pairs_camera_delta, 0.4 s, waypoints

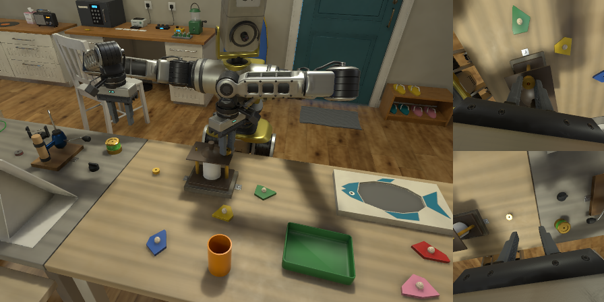R -329 -99 912, -1 81 58, -97 -14 17, 42. L 1 -7 884, -2 81 58, -67 42 -61, 25. Base. Camera 659, 1 -81 -58

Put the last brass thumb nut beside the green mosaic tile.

R: position x=+0 y=+0 z=+0 | L: position x=+1 y=-1 z=+0 rotation rx=+1.0 ry=-41.4 rz=-29.9 grip=-25 | base forward=+0 left=+0 turn_left=+0.0
